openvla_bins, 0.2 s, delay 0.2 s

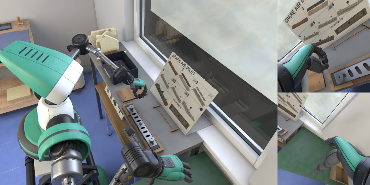R 84 263 679, 0 75 66, 92 -26 29, 96, tips 15 -12 123, 21 106 124, 4 106 125, -13 107 122, -28 104 102. L 5 19 1301, 1 74 67, -88 32 -34, 19, tips 15 -30 124, 24 -64 125, 6 -65 125, -10 -42 56, -22 -41 51. Base. Camera 981, 0 -75 -67

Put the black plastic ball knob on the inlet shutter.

128 128 128 128 128 128 255 128 128 128 128 128 128 128 128 128 128 128 128 128 128 128 128 152 101 128 120 123 11 128 128 128 128 128 128 128 128 128 128 128 128 128 128 128 128 128 128
